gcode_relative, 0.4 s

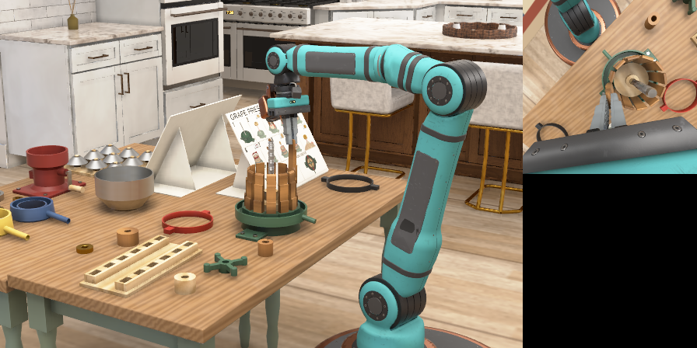R 396 -142 243, -14 11 -98, 63 77 0, 6. Camera -358 1987 798, 35 -89 -28, -93 -37 0

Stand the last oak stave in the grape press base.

G91 G1 X-0.4 Y0.5 Z-31.4 A0.0 B0.0 C0.0 S0.0
